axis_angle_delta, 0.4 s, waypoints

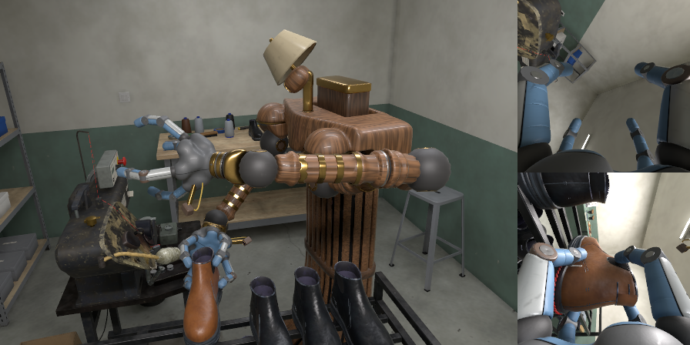R 562 472 1201, 33 94 0, 69 -24 68, 82, tips 0 -55 177, 43 -2 177, -4 47 177, -55 5 178. L 663 440 1525, 75 -66 -1, 66 75 -4, 150, tips 0 85 179, 85 0 179, 0 -85 179, -85 0 179. Base. Camera 703 1384 1823, -30 -89 -36, -94 33 -4

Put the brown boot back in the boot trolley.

right position: 3.6 8.7 0.0; rotation: 0.01 0.05 1.00 7.0; gripper: 6.6; thumb: -0.1 3.0 -1.2; index: -3.5 2.2 -1.9; middle: 2.3 -3.7 -1.9; ring: 3.4 -2.6 -1.5
left position: -0.1 0.0 0.0; rotation: 0.66 -0.69 -0.29 0.1; gripper: 15.0; thumb: 0.0 0.0 0.0; index: 0.0 0.0 0.0; middle: 0.0 0.0 0.0
base: 0.0 0.0 0.0
